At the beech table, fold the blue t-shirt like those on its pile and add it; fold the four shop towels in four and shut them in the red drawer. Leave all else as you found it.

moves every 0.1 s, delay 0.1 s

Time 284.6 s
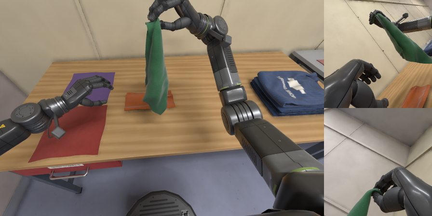C550 R495536353410522463478403494000t516547621i521560626m504557624r487554622l472556609e561588313 L447594344554564555455576454048t515485624i521422626m504422626r487421622l473419610e368578242 E494549

R500499494501495502500 L502499498501502500500
R500499495501496501500 L502499498
hold
R501499498
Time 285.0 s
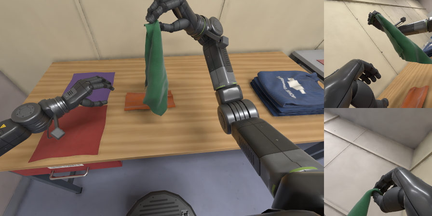C550 R494536351412521457481402491000t516547621i521560626m504557624r487554622l472556609e558587313 L447594343555564554454577455048t515485624i521422626m504422626r487421622l473419610e368579242 E494549

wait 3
R501499499
hold
R502500499
hold
R502499499500500501500
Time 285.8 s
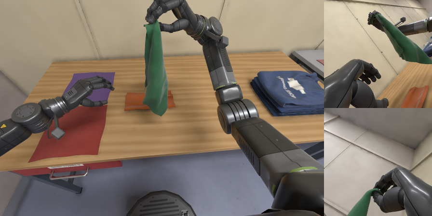C550 R494536351412521457481402491000t516547621i521560626m504557624r487554622l472556609e558587313 L447594343555564554454577455048t515485624i521422626m504422626r487421622l473419610e368579243 E494549

hold
R501499499
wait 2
L502499499500500499500
L502498498499499498500r500501500l500501500
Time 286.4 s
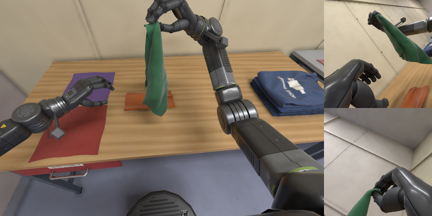C550 R494536351412521457482402491000t516547621i521560626m504557624r487554622l472556609e558588313 L447594343555564554454577455048t515485624i521422626m504422626r487421622l473419610e368579242 E494549

L502497497499498497500
L501496496498497495500
L502496495498496494500
L503496494497495492500t500499500i500501500m500501500r500501500l500501500
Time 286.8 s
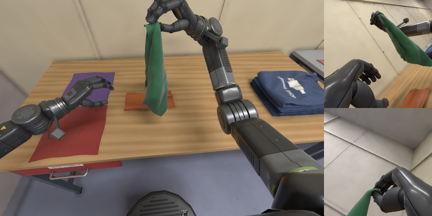C550 R494536351412521457482402491000t516547621i521560626m504557624r487554622l472556609e558588313 L448594343556562554459578453048t515485624i521422626m504422626r487422622l473419610e368580241 E494549

L503495494496495491500
L503495493496494490500t500498500i500501500l500501500
L505494493496493488500t500494500i500503500m500502500
L506494492495492487500t500499500i500501500m500501500r500501500l500501500
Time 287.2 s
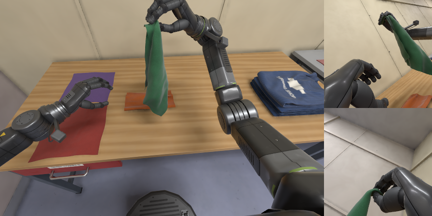C550 R494536351412521457482402491000t516547621i521560626m504557624r487554622l472556609e558588313 L448592341560558555472580446046t515484624i521423626m504423626r487422622l473420609e369584238 E494549

L506494493495492487500t500495499i500504499m500503499
L507494493495492487500t500501500i500501500m500501500r500502500l500502500
L508494493494492486500
L509494494494491486500t500500501i500500501r500502500l500502500e510517494
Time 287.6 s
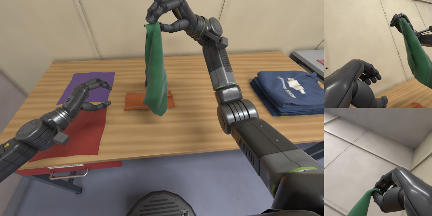C550 R494536351412521457482402491000t516547621i521560626m504557624r487554622l472556609e558587313 L450590338564550558493579439039t515480624i521426625m504425625r487423622l472421609e372591233 E494549

L510494495495491487500t500500501m500501500e512518496
L511494495495492487500t500499500i500502500
L511494495495492487500i500501500m500502500r500501500
L511494495495492486500t500499500r500501500l500501500
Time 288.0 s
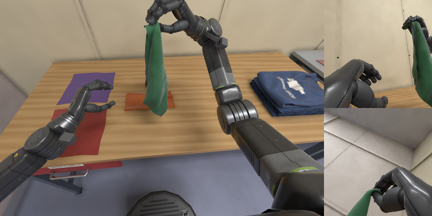C550 R494536352412521457482402491000t516547621i521560626m504557624r487554622l472556609e558588313 L453588337565544562513574434040t515481625i521426626m504425625r487425622l472423609e377599231 E494549

L512494496495492486500
L513494497494492487500t500499500i500501500m500501500r500502500l500502500
L514494497494492487500m500501500
L514494497495492487500t500498500i500502500m500502500l500502500
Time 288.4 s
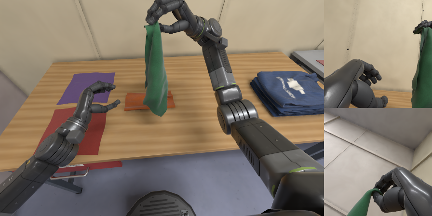C550 R494537352412521457482402491000t516547621i521560626m504557624r487554622l472556609e558588313 L458586335566535567537562431038t515480625i521427626m504427625r487426622l472424609e385609232 E494549

L514495498495492486500m500501500
L514494498495492486500t500498500i500503500r500501500
L515494499495492487500i500501500m500501500e537524510
L515494499495492487500t500499500i500501500m500502500r500502500l500501500e539522511
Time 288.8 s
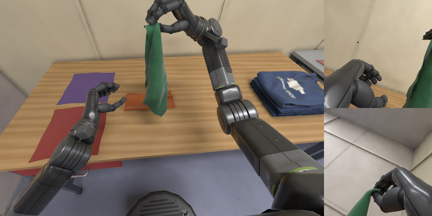C550 R494536352412521457482402491000t516547621i521560626m504557624r487554622l472556609e558588313 L463583335564528572555548432034t515478625i521429626m504428625r487428622l472426609e398620234 E494549

L515494500494492487500
L516495500495492487500t500499500i500502500m500501500r500502500l500502500
L518495500495493488500t500498500m500501500
L518496501496494490500i500503500r500502500l500502500
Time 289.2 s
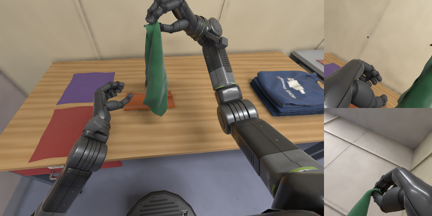C550 R494536351412520457482402491000t516547621i521560626m504557624r487554622l472556609e558588313 L469581335560522577570532436032t515477625i521430626m504430625r487430622l472427609e415628238 E494549

L517495501497495492500t500493499i500504499m500502500e535507511
L515496501497495493500t500498500i500501500m500501500l500502500e524503512
L512497501497496494500m500501500e515500512
L509498500498497495500m500501500e509499510
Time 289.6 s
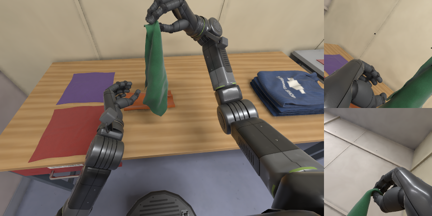C550 R494536351412520457482402491000t516547621i521560626m504557624r487554622l472556609e557588313 L475580336556519581578519441024t516472624i521434625m504432625r487432622l472429609e430632242 E494549

L506498500e502499508
Le499499507
hold
hold
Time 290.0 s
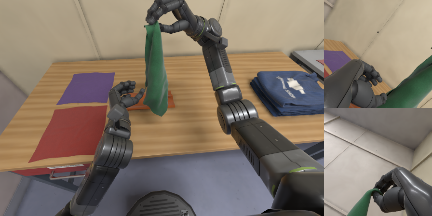C550 R494536352412520457482402491000t516547621i521560626m504557624r487554622l472556609e557588313 L478579337555517582581514443026t515473625i521433626m504433625r487432622l472430609e432631245 E494549

L500499499500500499500
hold
L500499499500500500500
L500499499
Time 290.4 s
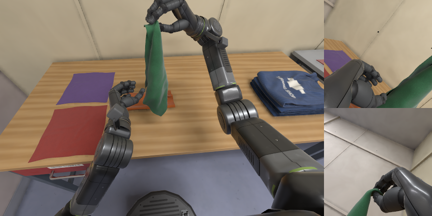C550 R494536351412520457482402491000t516547621i521560626m504557624r487554622l472556609e557588313 L478579337555517582581513443026t515473625i521433626m504433625r487432622l472430609e432631245 E494549

L502499499e497498504
L505500500e496497507
L508500503e497497510
L509501505e498497512
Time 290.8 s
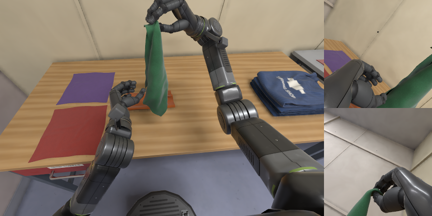C550 R494536351412520457482402491000t516547621i521560626m504557624r487554622l472556609e557588313 L479579337555517582581514443026t515473625i521433626m504433625r487432622l472430609e431631247 E494549

L508501507e497496513
L506501509e496495513
L503500508e494495513
L501500506e493495511
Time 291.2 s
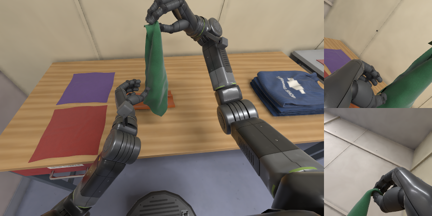C550 R494536352412520457482402491000t516547621i521560626m504557624r487554622l472556609e557588313 L482580340555517582581514443026t515473625i521433626m504433625r487432622l472430609e430629252 E494549

L500500503e494497507
hold
hold
hold
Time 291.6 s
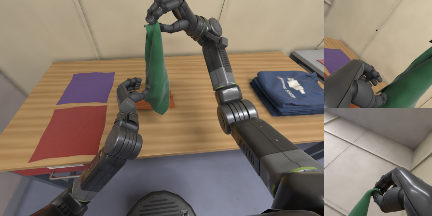C550 R494536351412520457482402491000t516547621i521560626m504557624r487554622l472556609e557588313 L483580342555517582581514443026t515473625i521433626m504433625r487432622l472430609e428628255 E494549

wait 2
L499499499
hold
L499499498
hold
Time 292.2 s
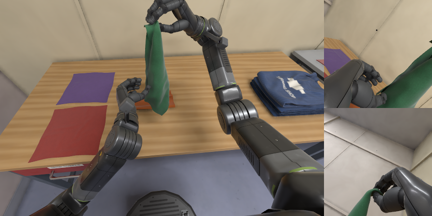C550 R494536351412520457482402491000t516547621i521560626m504557624r487554622l472556609e557588313 L482580342555517582581514443026t515473625i521433626m504433625r487432622l472430609e428628255 E494549

hold
hold
hold
hold
hold
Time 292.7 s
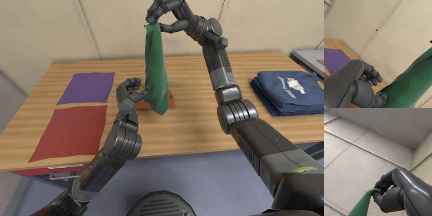C550 R494536351412520457482402491000t516547621i521560626m504557624r487554622l472556609e557588313 L482581342555517582581514443026t515473625i521433626m504433625r487432622l472430609e428628254 E494549

L500499499
hold
hold
hold
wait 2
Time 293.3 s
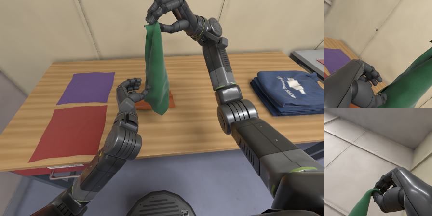C550 R494536351412520457482402491000t516547621i521560626m504557624r487554622l472556609e557588313 L482581342555517582581514443026t515473625i521433626m504433625r487432622l472430609e428628255 E494549

hold
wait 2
L501499501500499500500t500502500i500498500m500499500r500499500l500499500e499498504
L502500502m500498500l500498500e498497508
L504500504500498500500t500504500i500496500m500496500r500497500l500496500e499496510
